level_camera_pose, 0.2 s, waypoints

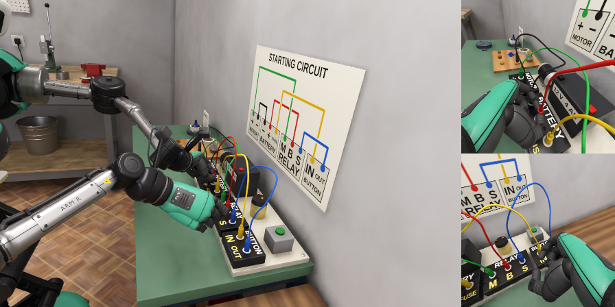R -11 381 521, 28 73 62, 91 0 -41, 8, tips 18 30 106, 18 64 108, 6 43 74, -10 40 66, -21 39 60. L -11 423 746, 65 74 16, 21 2 -98, 1, tips 18 -33 107, 20 -54 109, 6 -45 62, -11 -43 56, -22 -42 51. Base. Camera 482, 4 41 91, 100 -9 0
R497595380528573562591500459008t500500500i500500500m500500500r500500500l500500500 L497606436565574516521502402001t500500500i500500500m500500500r500500500l500500500 B500500500

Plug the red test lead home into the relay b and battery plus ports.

R497595380528573562591500459009r500500499 L497606436565574516521502402000t500490494i502513491
